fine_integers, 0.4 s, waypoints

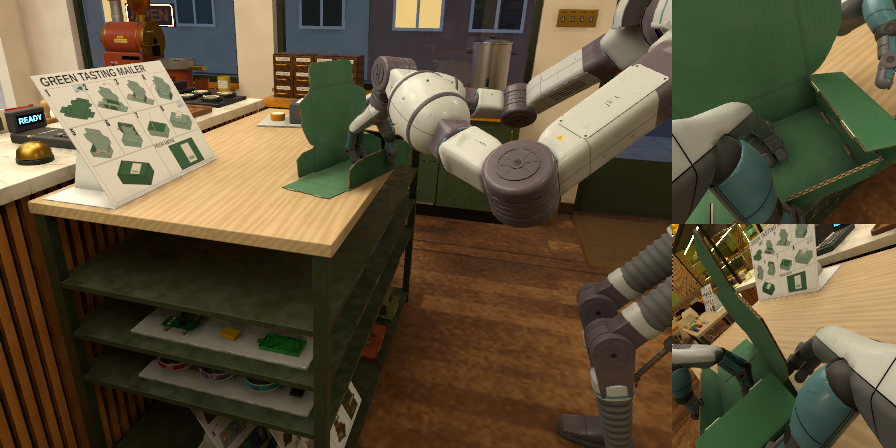R 784 -127 927, -46 72 -51, 87 47 -13, 99, tips 21 -2 153, 30 118 154, 6 118 154. L 730 37 891, -24 -18 -95, -94 29 18, 61, tips 21 -16 153, 30 -98 154, 6 -98 152. Base. Camera 469 1294 1240, 26 -88 -39, -96 -29 1
78447,-12674,92746,-11722,-18008,-5052,9945,2126,-174,15283,2981,11845,15442,585,11777,15446,72974,3669,89109,17113,-22635,-49,6112,2083,-1642,15330,2998,-9788,15417,631,-9799,15215,0,0,0

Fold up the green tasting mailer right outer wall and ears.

78404,-12761,91712,-11199,-18860,-6637,9930,2134,-192,15287,2974,11799,15451,589,11818,15445,72775,3760,88309,17039,-22441,-300,5935,2097,-1921,15312,2993,-9776,15420,565,-9984,15415,-14,4,0
